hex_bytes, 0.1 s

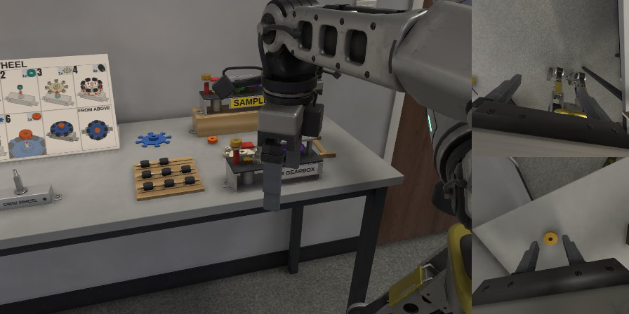R 263 503 1340, 0 100 1, 10 0 -99, 47. L 66 285 481, 0 100 0, 34 0 94, 110. Base. Camera 542, 0 46 89, 100 0 0

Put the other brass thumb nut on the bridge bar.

8038078578018007CC92C800800800800800800000800800800
